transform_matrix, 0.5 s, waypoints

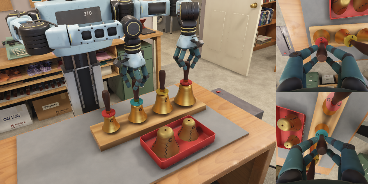R 430 100 217, -1 0 -100, -94 -33 1, 18, tips 19 -17 131, 19 18 131, -19 18 131, -19 -17 131. L 429 350 235, 0 -1 -100, -7 -100 1, 18, tips 18 17 131, 19 -17 131, -19 -17 131, -19 17 131. Base. Camera 1104 -212 599, -79 37 -49, 46 88 -6
right matrix: 0.333 -0.943 -0.009 0.430 -0.943 -0.333 0.000 0.100 -0.003 0.009 -1.000 0.217; gripper: 0.018; thumb: 0.019 -0.017 0.131; index: 0.019 0.018 0.131; middle: -0.019 0.018 0.131; ring: -0.019 -0.017 0.131
left matrix: 0.997 -0.071 0.002 0.429 -0.071 -0.997 -0.006 0.350 0.002 0.005 -1.000 0.235; gripper: 0.018; thumb: 0.018 0.017 0.131; index: 0.019 -0.017 0.131; middle: -0.019 -0.017 0.131; ring: -0.019 0.017 0.131
base: 0.000 0.000 0.000

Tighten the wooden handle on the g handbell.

right matrix: 1.000 0.015 -0.009 0.430 0.015 -1.000 0.003 0.100 -0.009 -0.003 -1.000 0.217; index: 0.019 0.017 0.131
left matrix: 0.385 0.923 0.005 0.429 0.923 -0.385 -0.003 0.350 -0.001 0.006 -1.000 0.236; thumb: 0.019 0.018 0.131
